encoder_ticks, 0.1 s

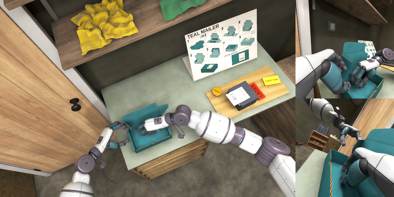R joints 67 16 -55 85 78 -45 -33, 715 218 28, 6 44 -89, 25 86 44, 11, tips 23 43 152, 30 74 154, 6 74 155. L joints 56 70 -44 98 128 -31 -21, 711 323 127, 6 -70 -72, -91 25 -33, 43, tips 21 -25 153, 30 -87 154, 6 -91 154. Torso joints 485. Base. Camera 335 148 1200, 44 0 -90, -29 -95 -15
2812,2225,1421,3019,2936,1531,1667,11,23,43,152,30,74,154,6,74,155,2686,2845,1546,3167,3509,1691,1808,43,21,-25,153,30,-87,154,6,-91,154,485,0,0,2048

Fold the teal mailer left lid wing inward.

2805,2223,1419,3004,2940,1536,1645,49,16,5,155,30,74,154,6,74,155,2735,2816,1519,3141,3482,1678,1833,45,21,-25,153,31,-90,155,6,-91,154,483,0,0,2048
